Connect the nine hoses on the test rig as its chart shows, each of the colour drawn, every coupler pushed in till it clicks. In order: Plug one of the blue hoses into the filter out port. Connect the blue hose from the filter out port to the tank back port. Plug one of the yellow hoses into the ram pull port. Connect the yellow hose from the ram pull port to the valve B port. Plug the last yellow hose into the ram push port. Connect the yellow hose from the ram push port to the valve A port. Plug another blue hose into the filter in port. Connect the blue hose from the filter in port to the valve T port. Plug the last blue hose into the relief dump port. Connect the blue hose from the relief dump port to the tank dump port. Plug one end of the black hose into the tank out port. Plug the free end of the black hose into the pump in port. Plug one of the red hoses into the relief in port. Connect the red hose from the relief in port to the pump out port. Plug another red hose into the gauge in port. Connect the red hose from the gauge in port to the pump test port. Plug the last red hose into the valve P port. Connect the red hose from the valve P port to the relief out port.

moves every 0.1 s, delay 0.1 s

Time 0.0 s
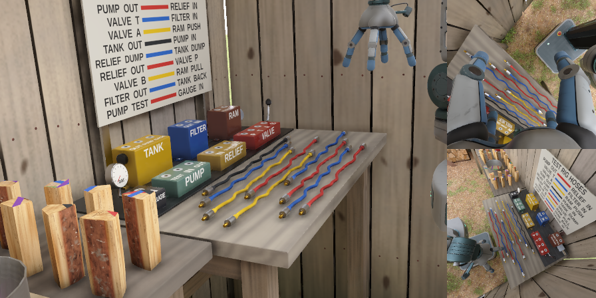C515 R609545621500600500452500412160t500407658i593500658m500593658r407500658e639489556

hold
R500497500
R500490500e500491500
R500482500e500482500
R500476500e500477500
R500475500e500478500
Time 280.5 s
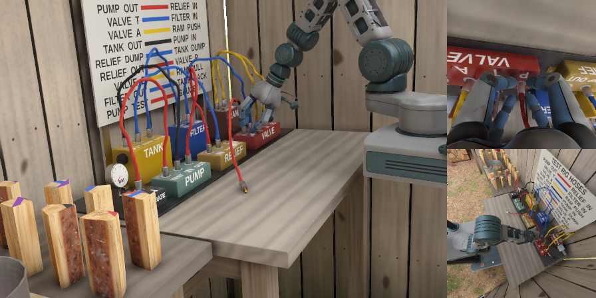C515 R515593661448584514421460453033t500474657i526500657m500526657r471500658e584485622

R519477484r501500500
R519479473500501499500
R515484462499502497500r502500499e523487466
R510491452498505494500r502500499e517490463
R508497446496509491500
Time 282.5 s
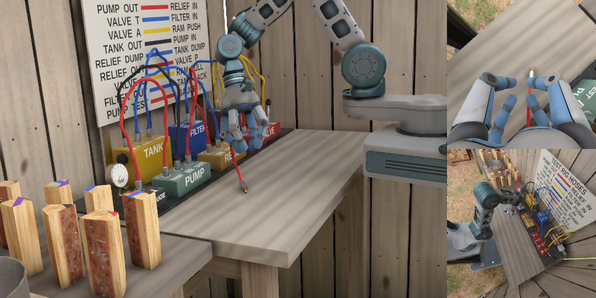C515 R507589567513590458414531541033t500474657i526500657m500526657r473500657e552487590

R488518485490510498500
R494519493493506499500
R498517498496503500500
R500512500497502501500
R500507500
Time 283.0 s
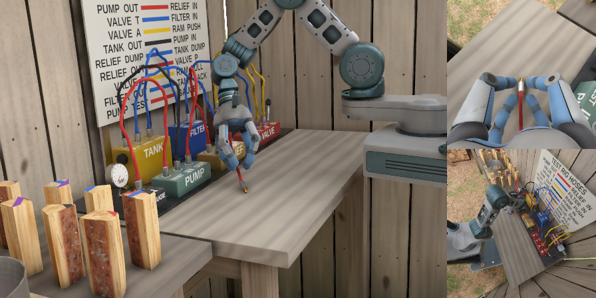C515 R504598562510584447420538546033t500474657i526500657m500526657r473500657e545493594

hold
hold
hold
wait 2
R501504500
R501509500501500499500
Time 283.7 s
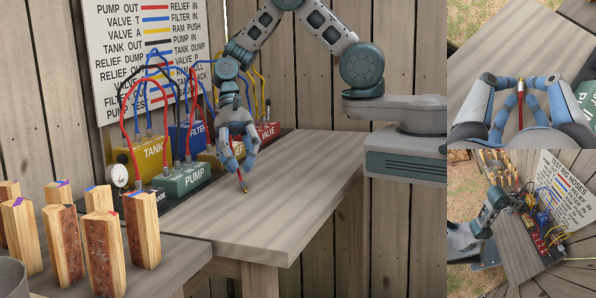C515 R504598562509584446420538546033t500474657i526500657m500526657r473500657e544493595

R500515501502501499500
R500518500
R501517500501500500500
R501512500
R500506500501500501500
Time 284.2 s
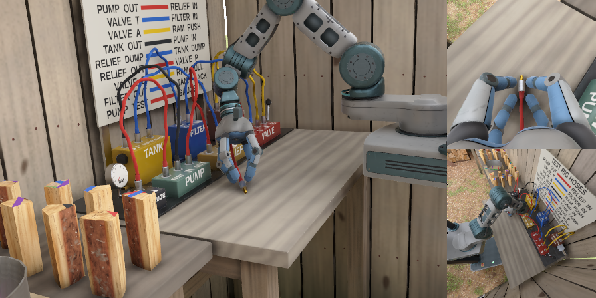C515 R504606562510585448420538547033t500474657i526500657m500526657r473500657e541497595

hold
hold
Rt500504500i495500500m500495500r505500500
hold
Rt500504500r505500500
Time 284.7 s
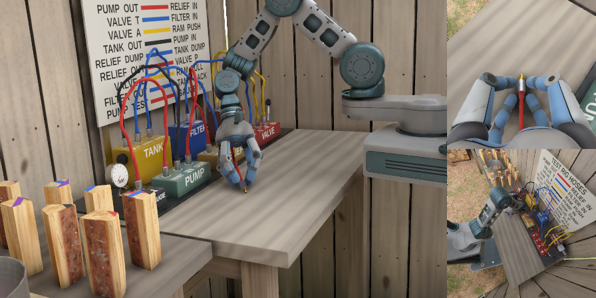C515 R504607562509585449420537547032t500474657i525500657m500525657r474500657e540497594

Rt500505500i495500500m500495500r505500500
Ri495500500m500495500r505500500
Rt500505500i495500500m500495500r505500500
Rt500505500i495500500m500495500r505500500
Rt500505500i495500500m500500499r500500499
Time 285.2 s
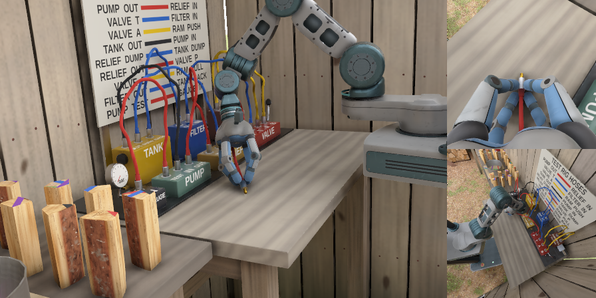C515 R504607562509585449420537547016t500482657i517500657m500518658r482500658e540497594

Rt500505500i495500500m500501500r499500500
Rt500505500i497500500
Rt500504497i494500496m500491496r510500496
Rt500510493i482500489m500477488r523500488
Rt500516489i474500482m500468481r530500482
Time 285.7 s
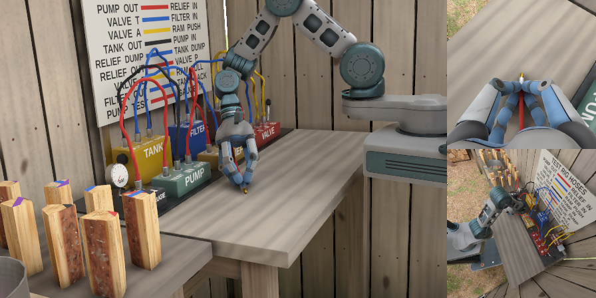C515 R504607562509585449420537547012t500487658i513500658m500519658r482500658e540497594

Ri474500483m500470482
Rt500510495i481500488m500474485r526500485
R500502501t500512493i478500486m500471482r528500482
Rt500514492i475500484m500469480r531500480
Rt500515491i474500482m500467478r532500478
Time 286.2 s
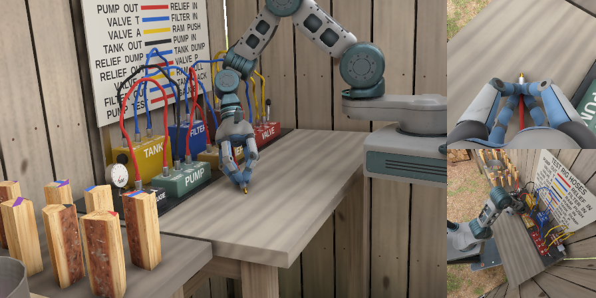C515 R504607562509585448420537547005t500491654i509500655m500516658r484500657e541497595

hold
hold
R500498500
R500492500502500500500
R500482501505498500500
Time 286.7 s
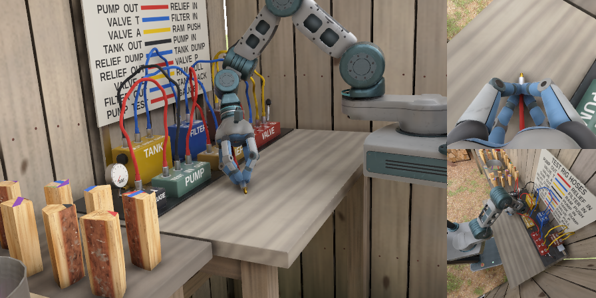C515 R504606562509585448420537547005t500492654i509500654m500516658r485500657e542496594

R501473503509495501500t500510495i481500488m500475485r525500485
R500469510514491503500
R500470518519488504500t500512493i478500485m500472482r528500482
R500474529522487506500t500514491i475500483m500469479r531500480
R500478537523486507500t500515490i474500481m500467478r532500478
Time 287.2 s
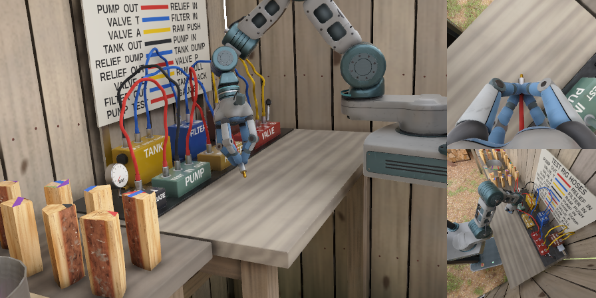C515 R504594567510594467414525544005t500491654i509500655m500516658r484500657e551487587

R500481542523486509500
R500482542523486510500t500515491
R501482543524485511500
R501482544523485512500
R501482545520487512500
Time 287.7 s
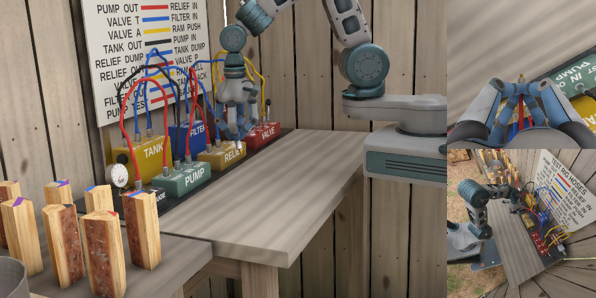C515 R503584589496600507403494524005t500492654i509500655m500516658r485500657e566479581

R501482547518489511500
R501481549513491509500
R500482550508494506500
R498487550504498503500
R495496545
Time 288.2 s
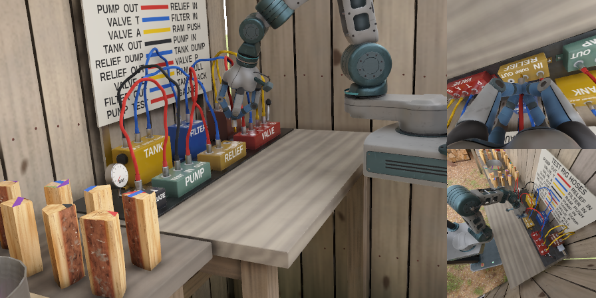C515 R503574614475592530404473502005t500492654i509500655m500516658r485500657e579477586

R492510536
R491522526
R492526517
R494524509
R497516504
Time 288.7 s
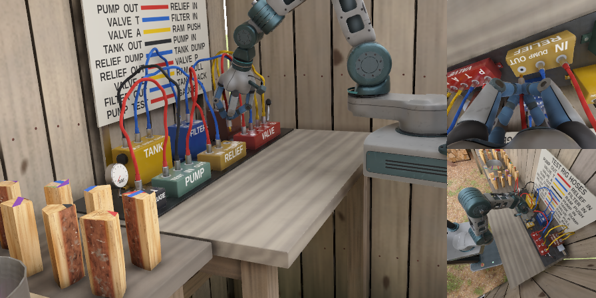C515 R499580632474592531404473501005t500492654i509500655m500516658r485500657e572479593

R499509501
R500504500t500513492i477500484m500471481r529500481
Rt500509495i482500489m500476486r523500486
hold
hold
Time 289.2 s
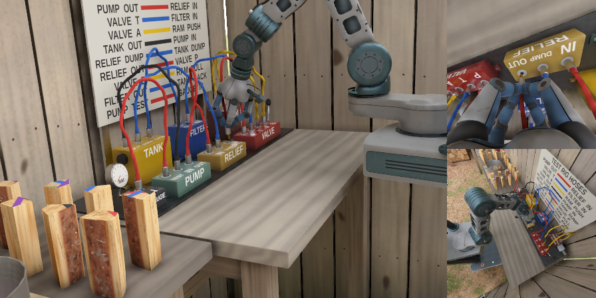C515 R498585633474591531404472501005t500492654i509500655m500516658r484500657e568481594

hold
R501504498502500504500
R502508497504500507500
R501508500504500506500t500510494i480500487m500474484r525500485
R498506503t500509495i481500489m500476486r523500486
R496506504
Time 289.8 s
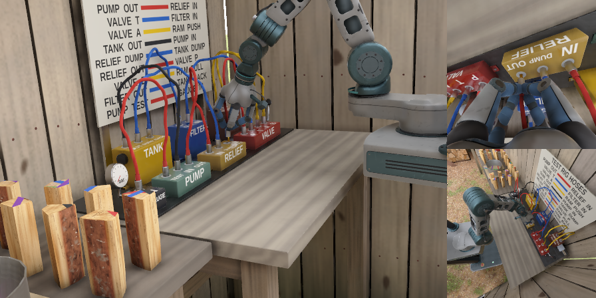C515 R498587632468588535406466500005t500491654i509500655m500516658r484500657e568481594

R497505504
R498504502
R500503500
hold
Rt500512493i479500486m500473483r526500484
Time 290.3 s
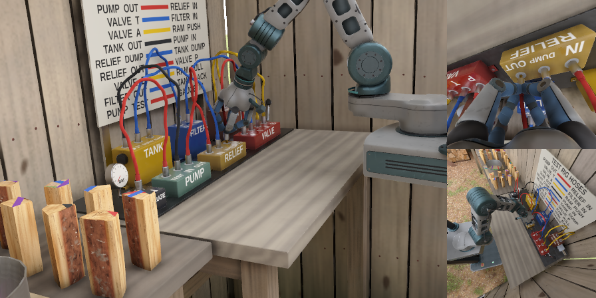C515 R497590634467588535406465500006t500491654i509500655m500516658r484500657e566482594

R500502500t500514492i476500483m500470481r529500481
Rt500515491i473500481m500467478r532500479
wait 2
R500505500t500523483i463500468m500457465r542500465
R500508501t500526480i460500462m500453459r546500459
R500511501i459500462m500453458
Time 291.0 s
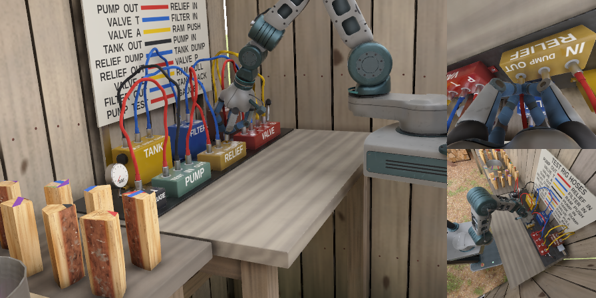C515 R497591633467588536406465500004t500492654i509500655m500516657r485500657e566482594

R500511501t500526480i459500462
R500513501r546500458
R499516501
R499515501i460500462
R499518501
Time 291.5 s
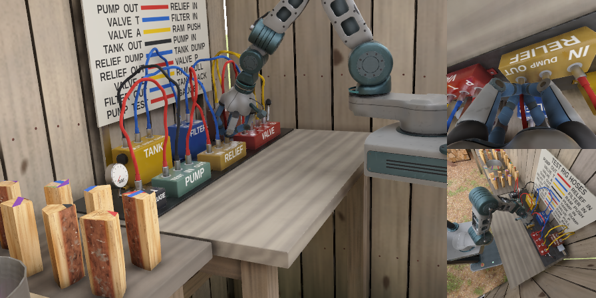C515 R497593634466587536407464500004t500492654i508500654m500515657r485500657e563483595

R499519501
hold
hold
R500511500t500522484i464500468m500457463r543500464
R500504500t500508494i482500486m500475482r525500482
R500502500t500489502i508500500m500500497r499500497
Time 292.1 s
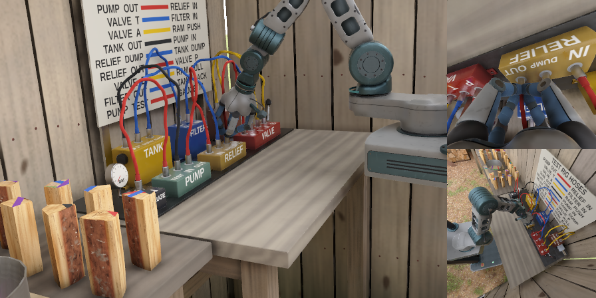C515 R497593634466587536407464500004t500492653i508500654m500515657r485500657e563483595

Rt500482504i517500503m500510500r489500500
Rm500511501r488500501
Ri512500503m500511501r489500502
Rm500505501r495500501
Rm500501500r499500500
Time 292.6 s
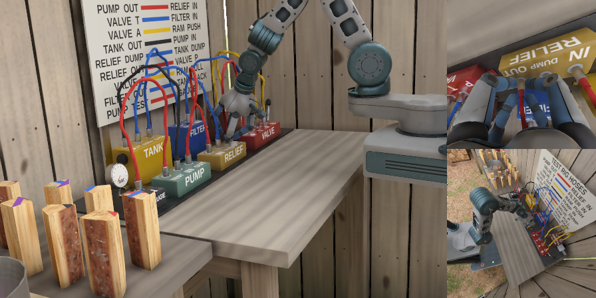C515 R497593634467588535406465500032t500475657i524500657m500526657r474500657e564483595

Rm500498500r501500500
R501497498r502500500
R503492496
R509484491r501500500
R516475486499500499500
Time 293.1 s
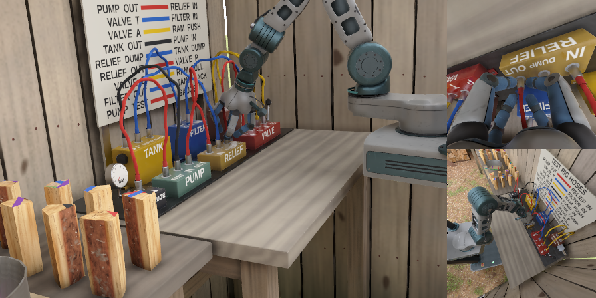C515 R498591632467588535406465500033t500474657i526500657m500526657r474500658e565482594

R523470482
R532470480499500498500
R539473478498500498500
R545477478498500498500e559496495
R546482479t500488500i512500500m500512500r488500500e559501503
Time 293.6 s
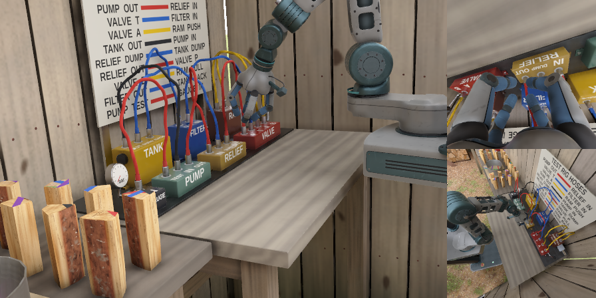C515 R514576622469589533406467500033t500474657i526500657m500526657r474500658e587476588

R542485482499500498500t500487500i514500500m500514500r486500500e554505510
R538486483498500497500m500512500r488500500e548506519
R536486484t500495500e541505527
R535487485499501498500e535504530
R528490487e525503525
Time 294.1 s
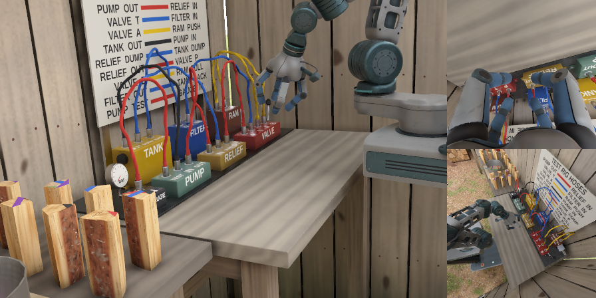C515 R537567612471590532405469501059t500461657i539500657m500539658r461500658e618478599

R520494490e516502518
R513497493499500499500e509500511
R509499496
R505500498
hold
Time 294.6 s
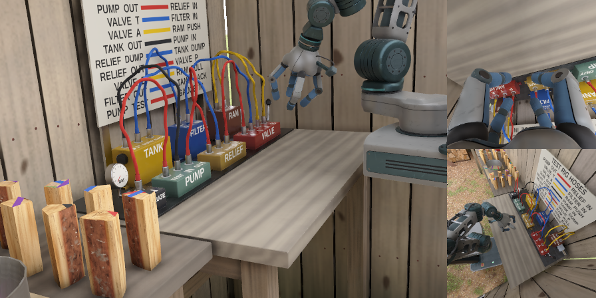C515 R543565609472591531405470501059t500460657i540500657m500539658r461500658e624479605

hold
hold
hold
hold
hold
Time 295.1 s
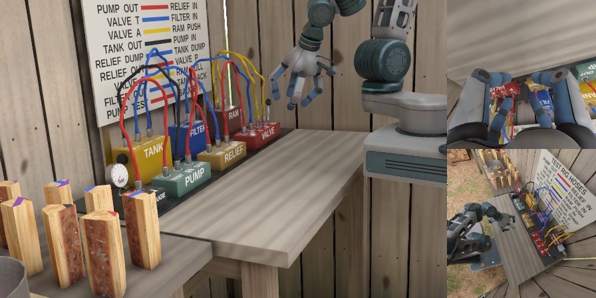C515 R544565609472591531405470501059t500461657i540500657m500539658r461500658e624479605

hold
hold
hold
hold
hold
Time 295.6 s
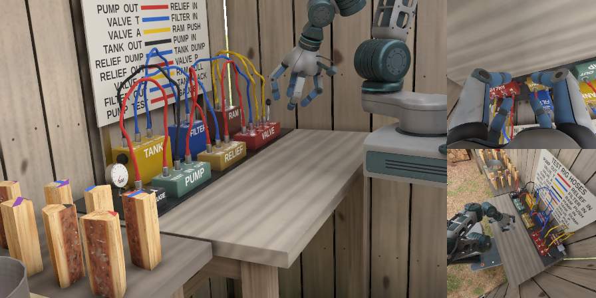C515 R544565609472591531405470501059t500461657i540500657m500539658r461500658e624479605

done
